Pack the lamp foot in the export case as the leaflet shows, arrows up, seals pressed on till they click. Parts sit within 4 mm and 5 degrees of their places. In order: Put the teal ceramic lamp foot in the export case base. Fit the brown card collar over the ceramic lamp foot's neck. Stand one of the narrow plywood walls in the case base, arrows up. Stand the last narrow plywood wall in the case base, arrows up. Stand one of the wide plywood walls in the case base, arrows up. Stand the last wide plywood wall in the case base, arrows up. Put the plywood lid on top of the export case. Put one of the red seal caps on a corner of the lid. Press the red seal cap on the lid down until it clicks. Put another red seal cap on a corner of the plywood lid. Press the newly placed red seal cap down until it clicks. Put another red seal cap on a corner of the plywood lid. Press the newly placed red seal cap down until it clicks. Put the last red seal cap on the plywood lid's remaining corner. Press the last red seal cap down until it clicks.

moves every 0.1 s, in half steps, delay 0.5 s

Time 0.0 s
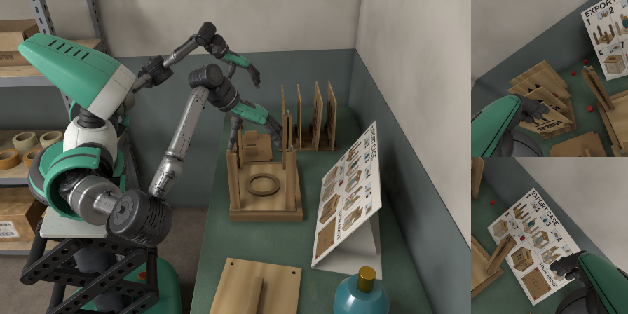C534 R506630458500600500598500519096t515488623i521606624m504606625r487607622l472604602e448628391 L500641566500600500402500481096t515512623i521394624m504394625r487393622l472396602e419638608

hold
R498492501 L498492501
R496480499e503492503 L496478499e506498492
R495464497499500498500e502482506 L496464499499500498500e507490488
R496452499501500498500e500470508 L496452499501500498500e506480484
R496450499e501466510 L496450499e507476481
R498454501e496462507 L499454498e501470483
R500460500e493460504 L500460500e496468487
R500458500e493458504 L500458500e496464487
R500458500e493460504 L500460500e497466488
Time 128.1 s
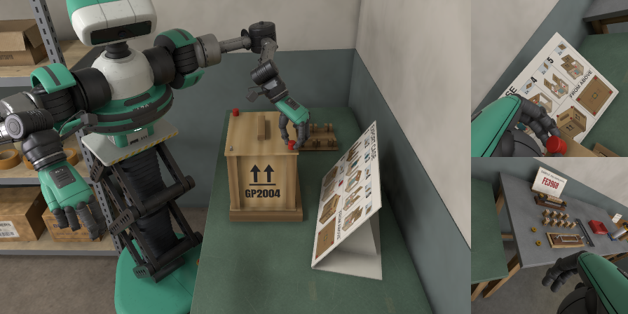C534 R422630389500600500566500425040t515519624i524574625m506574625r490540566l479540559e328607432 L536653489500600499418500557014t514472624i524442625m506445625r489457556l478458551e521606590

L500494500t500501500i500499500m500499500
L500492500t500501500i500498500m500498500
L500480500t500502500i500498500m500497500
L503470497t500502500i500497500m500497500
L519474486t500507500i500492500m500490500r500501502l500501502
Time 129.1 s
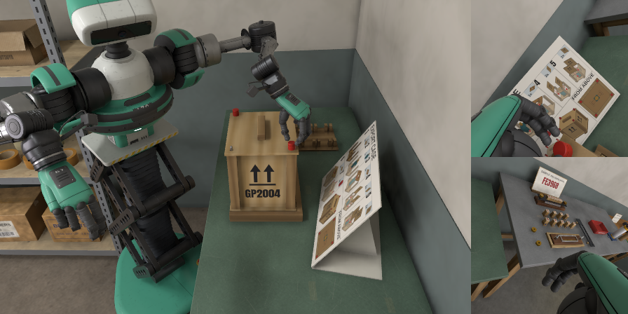C534 R422630389500600500566500425040t515519624i524574625m506574625r490540566l479540559e328607432 L538648488500600499418500557023t514476624i524437625m506440625r489457556l478458551e522605589

L501528502r500500502e501500502
L502534501t501498500r500500502
Lr500500502l500500502
Lt502498501
Lt503497501r500500501
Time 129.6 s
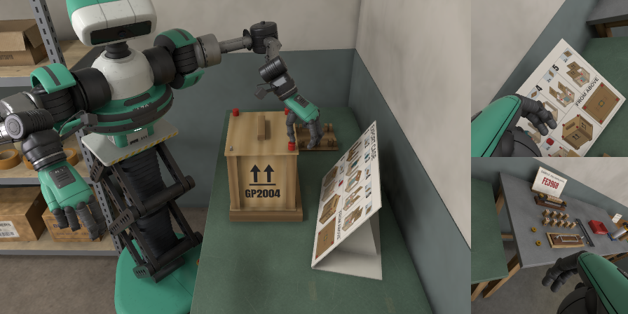C534 R422630389500600500566500425040t515519624i524574625m506574625r490540566l479540559e328607432 L541649485500600500418500557041t514482624i524426625m506426625r490459563l478460556e523604586

L503534503
L502530501
L502514501t503496501
L508494506t504497502
L531478522499500496500
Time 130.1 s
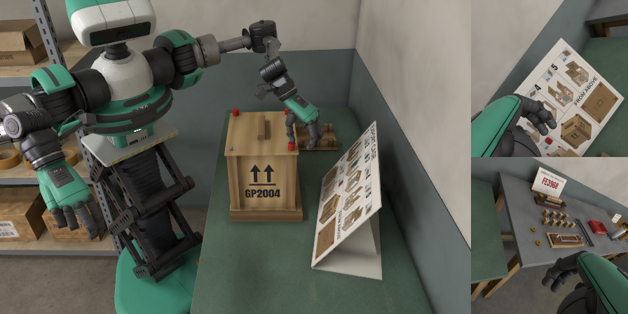C534 R421630390500600500566500425040t515519624i524574625m506574625r490540566l479540559e329608432 L541650485499600500418499557041t513482624i524426625m506426625r490459565l479461559e523604586

L554466545499502496500t501499500
L568474562501504496500t498501499
L572492571501504496500t498502499
L573510573503504497500
L571522573503504497500
L566530573503504497500
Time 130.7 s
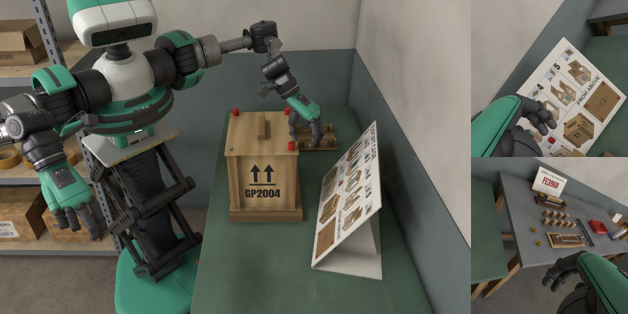C534 R422630389500600500566500425040t515519624i524574625m506574625r490540566l479540559e329608432 L546647488500600501418499557038t517479625i524426625m506426625r490459566l479461560e521605590

L563532576503504495500
L559534577503504495500
L557538577503504497500
L559542575503504497500
L560542572505504496500
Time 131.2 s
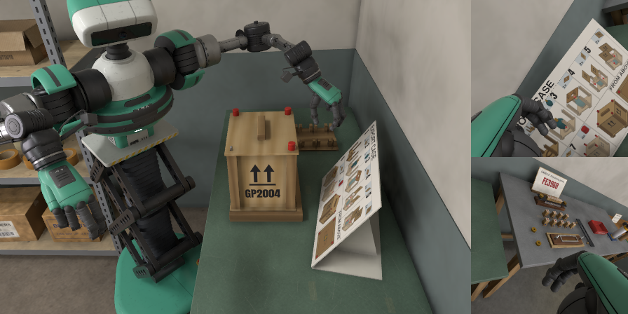C534 R422630389500600500566500425040t515519624i524574625m506574625r490540566l479540559e329608432 L566648508503600503420500560040t515481624i524426625m506426625r490459566l479461560e515609603

L560546570505504496500
L558552567503506495500
L558562558503506495500
L557570546505506495500
L554578530507508494500
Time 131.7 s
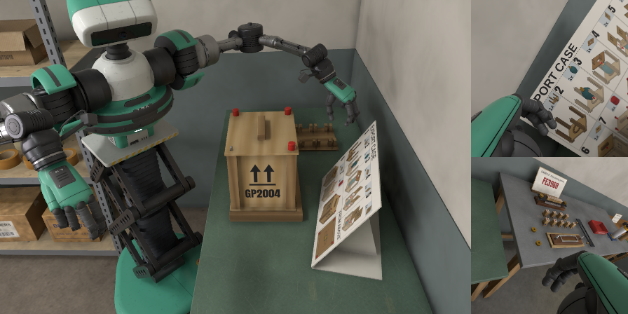C534 R422630389500600500566500425040t515519624i524574625m506574625r490540566l479540559e329608432 L582658529506600506423501563040t515481624i524426625m506426625r490459566l479461560e510612611

L549586513508510491500
L543590496508510491500e533506449
L537594483508508491500e537506433
L535590476506508492500
L530588475506510492500
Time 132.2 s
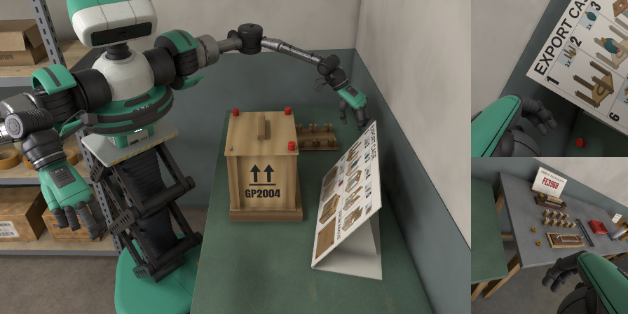C534 R422630389500600500566500425040t515519624i524574625m506574625r490540566l479540559e329608432 L598675545510599510427500568040t515481624i524426625m506426625r490459566l479461560e512613608

L522572481505506495500
L513550488503504497500
L504524493
hold
L499500498
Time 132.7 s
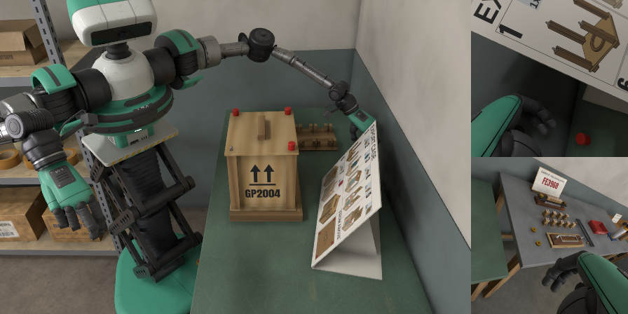C534 R422630389500600500566500425040t515519624i524574625m506574625r490540566l479540559e328607432 L610700543517597516433500574040t515481624i524426625m506426625r490459566l479461560e521617591

hold
hold
hold
hold
L500518500t500494500i500504500m500505500
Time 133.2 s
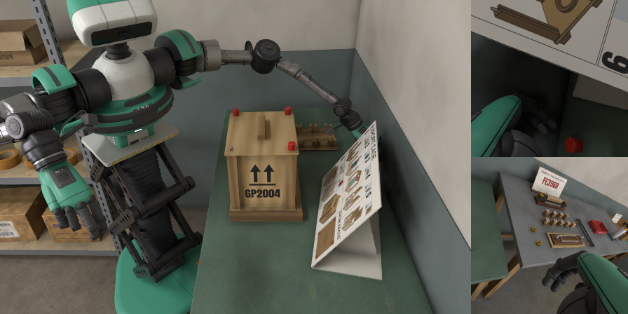C534 R422630389500600500566500425040t515519624i524574625m506574625r490540566l479540559e328607432 L612709541520597517435500576040t515481624i524426625m506426625r490459566l479461560e522622585

L502538499
L502548499i500504500m500505500
L502544499t500495500i500504500m500505500
L501526502t500496500i500504500m500505500
Lt500496500i500504500m500505500
Lt500496500i500504500m500505500
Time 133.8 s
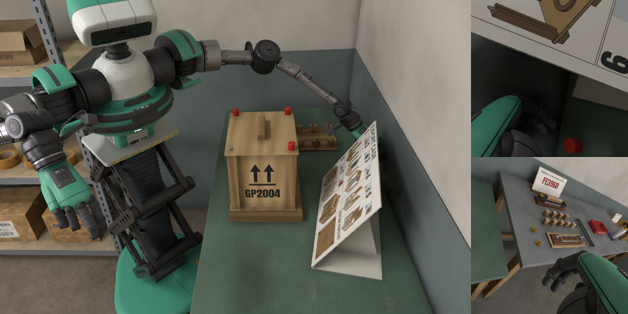C534 R422630389500600500566500425040t515519624i524574625m506574625r490540566l479540559e328607432 L612712540519597517435500576035t515478625i524428625m506428625r490459566l479461560e523624583

Lt499496500i500504500m500505500
L500500500t499496500i500504500m500505500
Lt500495500i500504500m500505500
Lt500500499i499499500m500505500
Lt501495499i499501500m500501499
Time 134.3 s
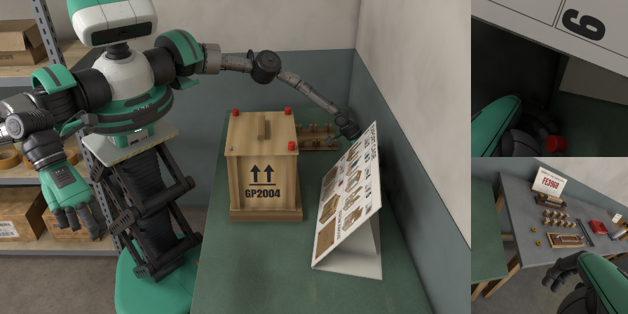C534 R422630389500600500566500425040t515519624i524574625m506574625r490540566l479540559e329607432 L612719540519597517435500576022t516471625i524434625m506436625r490459566l479461560e522629580

Lt501490497i499503499m500503498r500500498l500500498
Lt501488497i499505499r500500497l501500497
Lt500491498i500504499m500503498
Li499505499m500504498r500500497l501499497
L500496500r500500497
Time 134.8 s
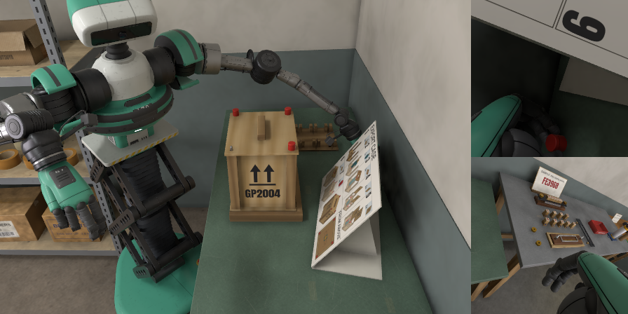C534 R422630389500600500566500425040t515519624i524574625m506574625r490540566l479540559e328607432 L612719540519597517435500576016t515470625i524436625m506442626r490459566l479461560e522629580

L500478500l500500498
L498454501500498500500t501491497r500500497l500500498
L495426504500492500500l500500498e502436537
L490406507500486500500r500499497l500499498
L486396508498484501500t501490497i500506498m500505498l500499498
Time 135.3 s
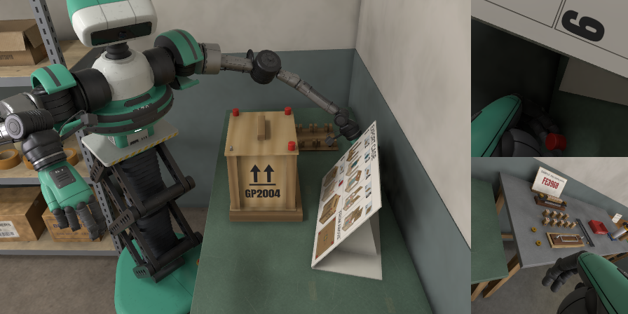C534 R422630389500600500566500425040t515519624i524574625m506574625r490540566l479540559e328607432 L612719540519597517435500576014t515467625i524436626m506441625r490459562l479460556e522629580

L487392506499482502500t501489497i499507498r500499498
L488392503501482502500r500499499l500499499
L487392499501482502500i499506498l500499499
L485392492501484502500r499499499
L481394483500486500500
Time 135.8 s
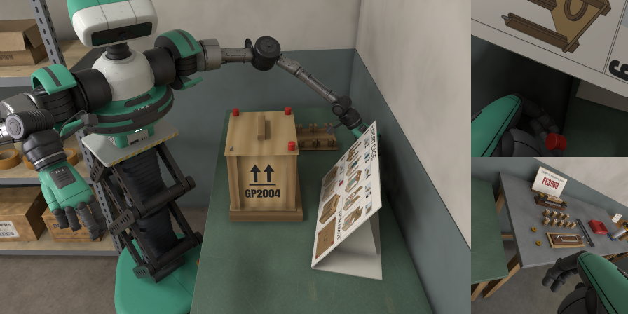C534 R422630389500600500566500425040t515519624i524574625m506574625r490540566l479540559e329608432 L611701541519596518430500571013t515467624i523436626m506441625r490459558l479460553e521615591

L473400470500488500500
L462408461501488502500
L441426454501490502500
L424442453501490502500
L411458457501486502500
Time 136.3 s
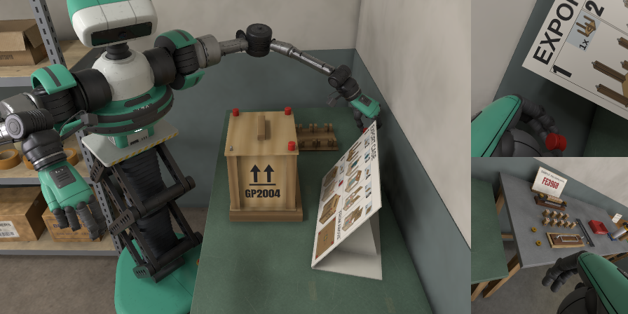C534 R422630389500600500566500425040t515519624i524574625m506574625r490540566l479540559e329608432 L607672541516597520419500559013t515467624i524437625m506441625r490458556l478458551e517610601

L403468459501484502500
L402476461502484501500
L400480462502486501500
L398486463501486504500
L396486463501486504500
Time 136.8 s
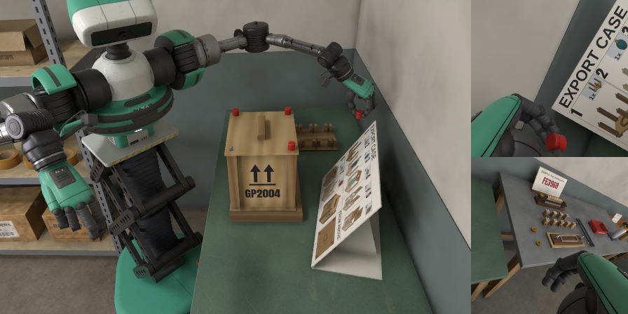C534 R422630389500600500566500425040t515519624i524574625m506574625r490540566l479540559e329608432 L592651530513597522413501550013t515467624i524437625m506441625r490458556l478458551e516608603

L396486463501486502500e511480472
L396486463501488502500e513472465
L396486463501488504500e515466456
L396488465503486503500
L398488464503486503500
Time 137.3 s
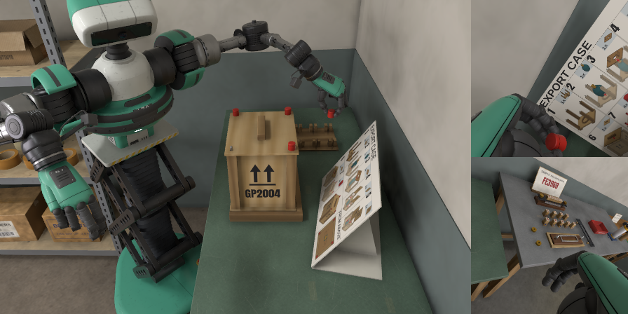C534 R422630389500600500566500425040t515519624i524574625m506574625r490540566l479540559e329608432 L565645520510597524407501536013t515467624i524437625m506441625r490458556l478458551e517607601

L398488463501486504500
L395490461501484504500e510450418
L393492462501484502500e497428409
L395498461501488502500e482416409
L395504461503492503500e472416408
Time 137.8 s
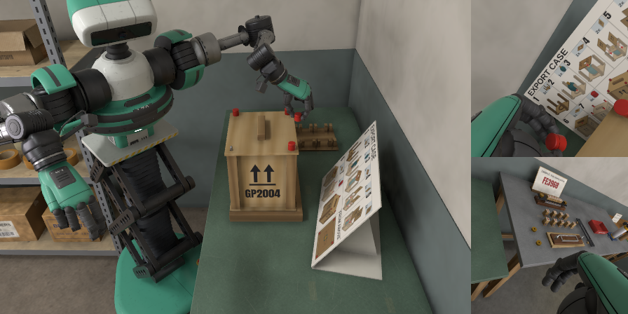C534 R422630389500600500566500425040t515519624i524574625m506574625r490540566l479540559e329608432 L537641511507597525403501524013t515467624i524437625m506441625r490458556l478458551e521599589

L397514461501494504500e458420404
L406524460501494504500e448426407
L429526470e460458424
L453522480501498504500e477486448
L476514490
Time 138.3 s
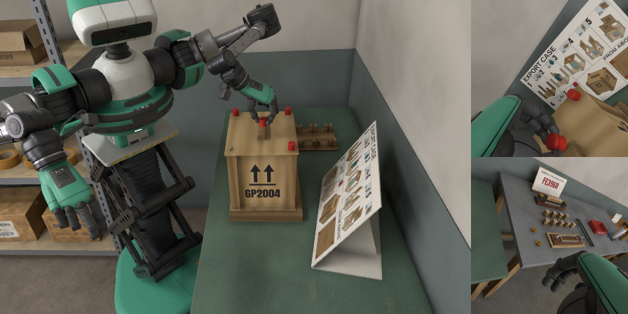C534 R422630389500600500566500425040t515519624i524574625m506574625r490540566l479540559e329608432 L509640501504597525401501512013t515467624i524437625m506441625r490458556l478458551e519580566

hold
hold
hold
L498500501
L498504501
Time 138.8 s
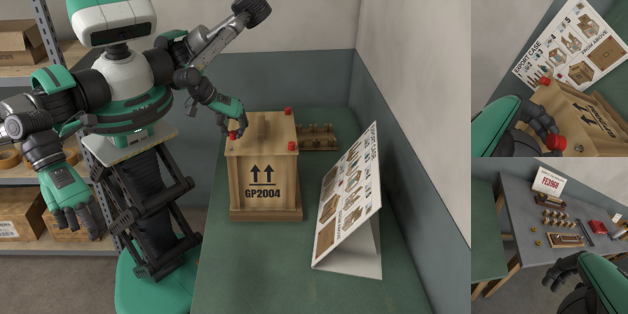C534 R422630389500600500566500425040t515519624i524574625m506574625r490540566l479540559e329608432 L490645493503597526400501508013t515467624i524437625m506441625r490458556l478458551e511570548

L500508500
L500510500
L499510502
L499510502t502489497i499507498r500499500
L500512500
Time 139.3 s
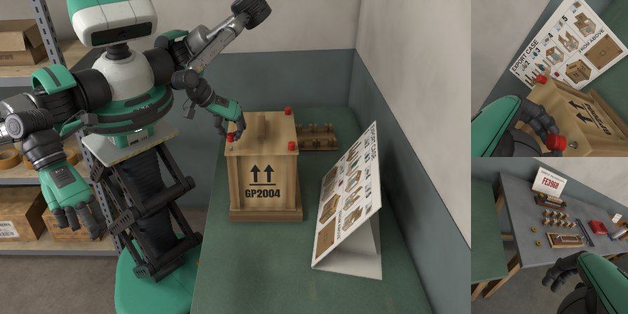C534 R422630389500600500566500425040t515519624i524574625m506574625r490540566l479540559e329608432 L490645493502597526400500508013t515467624i524437625m506441625r490458556l478458551e511570548

L500512500
L500510500
L500510500
L498510501
L498510501
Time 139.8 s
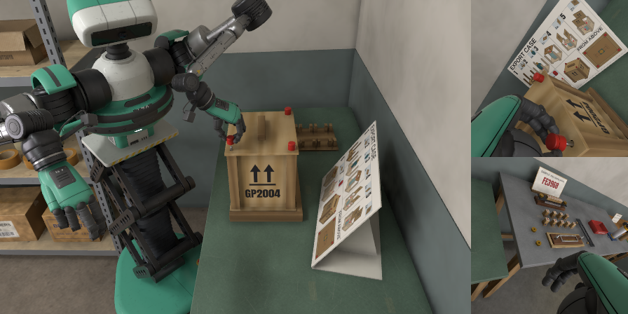C534 R422630389500600500566500425040t515519624i524574625m506574625r490540566l479540559e329608432 L490648493502597526400500508013t515467624i524437625m506441625r490457556l478458551e511572547

L500512500
L500512500
L500510500
hold
hold
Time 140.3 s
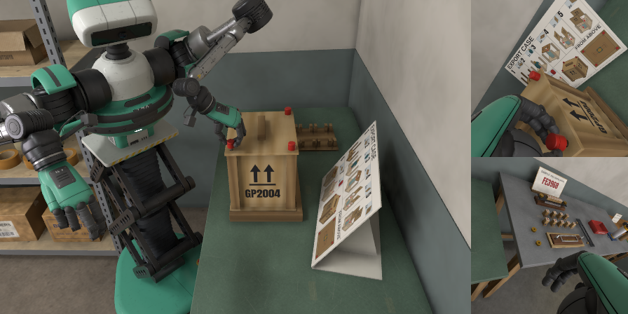C534 R422630389500600500566500425040t515519624i524574625m506574625r490540566l479540559e329608432 L490651493502597526400500508013t515467624i524437625m506442625r490457556l478458551e511573546

hold
Lt501495499i499504499m500502499
L498496499t501500500i500500501m500501500
L498494499t500501500i500499500m500499500
L500492500t500502500i500499500m500499500
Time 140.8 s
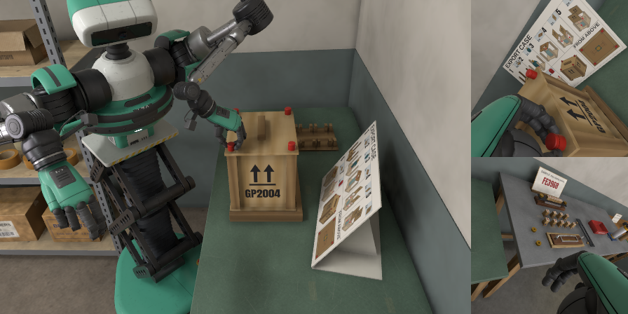C534 R422630389500600500566500425040t515519624i524574625m506574625r490540566l479540559e329608432 L490654493502597526400500508013t515467624i524437625m506442625r490457556l478458551e512574545

L500478500i500498499m500498499
L502464501498500499500t500503500i500497500m500497500
L513470502487500499500t500508500i500492500m500489500r500502503l500501503
L526486503475500501500t500511500i500491500m500487500r500501503
L533496505470500502500i500494500r500502506l501502506
L531500506471500502500m500495500l501500503e519514565
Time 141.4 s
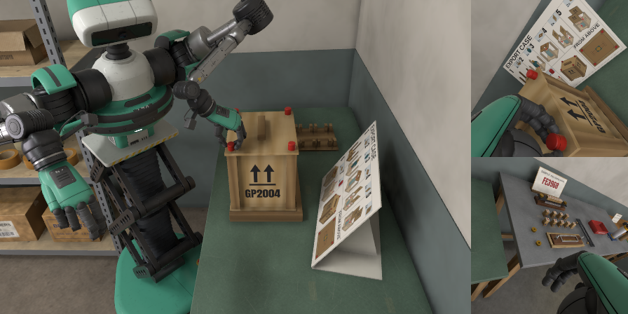C534 R422630389500600500566500425040t515519624i524574625m506574625r490540566l479540559e329608432 L490652493501597526400499508017t515469624i524435626m506440625r490457556l478458551e512573546

L521508502480500502500l500500503e510512543
L510514499488500501500r500500502l500500502
L502520499r500500502
L500520500r500500502
L501528502r500500502l501500501
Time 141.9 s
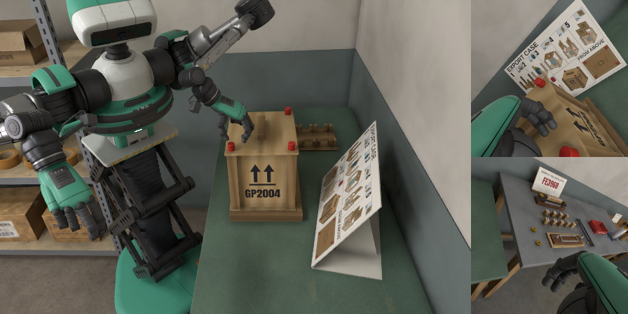C534 R422630389500600500566500425040t515519624i524574625m506574625r490540566l479540559e329608432 L495647493501600508400500508039t515480624i524426626m506426625r490459561l478460555e516574561

L503534503
L503534503t502500501
Lr500501501l500501501
hold
Lt503500502
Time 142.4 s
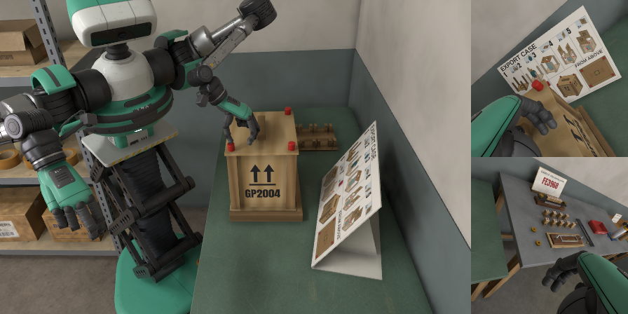C534 R422630389500600500566500425040t515519624i524574625m506574625r490540566l479540559e329608432 L497650492500600499400500508040t514481624i524426626m506426625r490459564l478460558e517577564

L501530504
L501516504
L504496505t503501502
L507466517t502502501
L507436533e491484548
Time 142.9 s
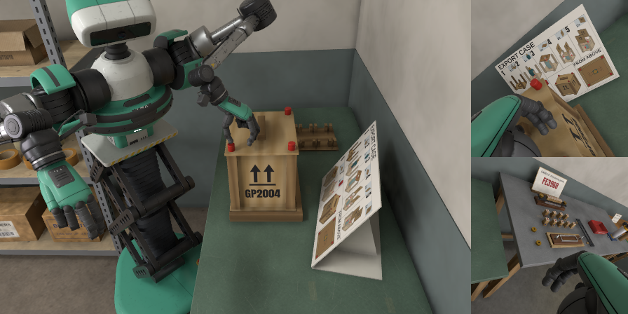C534 R421630390500600500566500425040t515519624i524574625m506574625r490540566l479540559e329608432 L497650492498600498400498508040t514480623i524426626m506426625r490460566l478461560e517577565

L508426552t499500499e492494573
L512430563t498500499e493510583
L514436565e493522583
L515438558
L513452544
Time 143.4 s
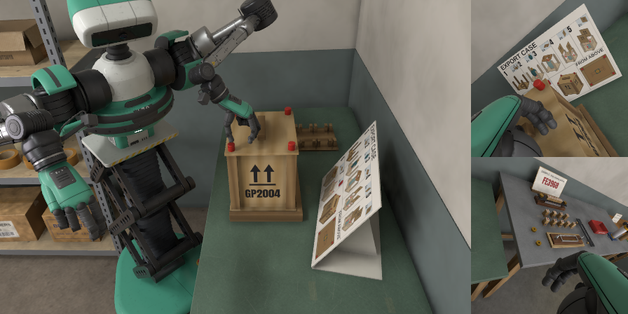C534 R422630389500600500566500425040t515519624i524574625m506574625r490540566l479540559e329608432 L498645495499600500400499508040t517481625i524426626m506426625r490460566l478461560e516576571

L508468529
L502484514
hold
hold
hold
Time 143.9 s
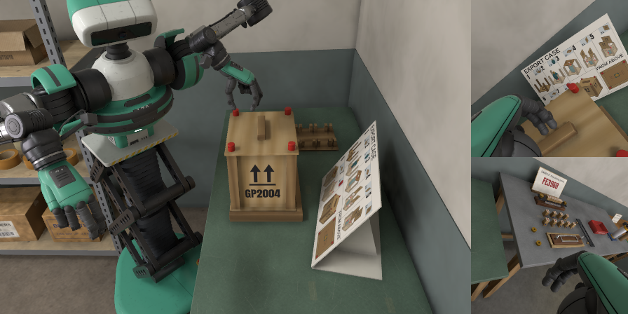C534 R422630389500600500566500425040t515519624i524574625m506574625r490540566l479540559e329608432 L502627511500600499400500508040t515481624i524426626m506426625r490460566l478461560e514582591

hold
hold
hold
hold
hold
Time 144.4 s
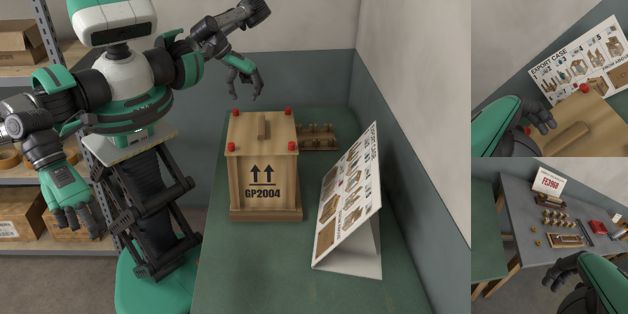C534 R422630389500600500566500425040t515519624i524574625m506574625r490540566l479540559e329608432 L502624514500600500400500508040t515481624i524426626m506426625r490460566l478461560e514582593

hold
hold
hold
hold
hold
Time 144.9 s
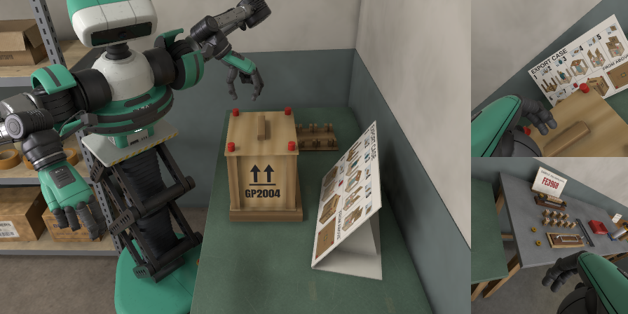C534 R422630389500600500566500425040t515519624i524574625m506574625r490540566l479540559e329608432 L502624514500600500400500508040t515481624i524426626m506426625r490460566l478461560e514582593

hold
hold
hold
hold
hold
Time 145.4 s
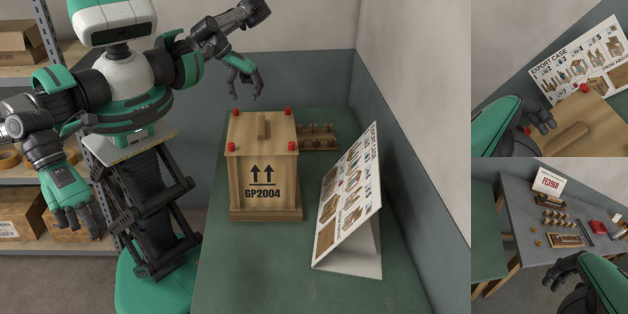C534 R422630389500600500566500425040t515519624i524574625m506574625r490540566l479540559e329608432 L502624514500600500400500508040t515481624i524426626m506426625r490460566l478461560e514582593

done
